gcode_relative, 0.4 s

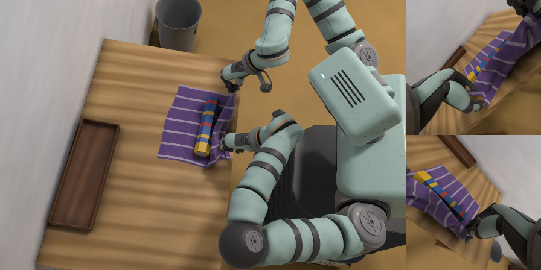R 484 -133 851, -18 1 -98, 98 -7 -18, 0, tips 13 34 105, 19 43 106, 3 38 105. L 462 39 814, 0 0 -100, -100 -4 0, 15, tips 12 -20 104, 13 -59 106, 5 -37 62. Base. Camera 567 430 1762, -2 -40 -91, -98 -15 9

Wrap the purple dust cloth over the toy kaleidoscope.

T1 G91 G1 X-19.5 Y1.0 Z-1.7 A0.3 B-0.7 C0.0 S0.0
T2 G91 G1 X-0.9 Y5.2 Z1.8 A0.0 B0.0 C-0.5 S15.4
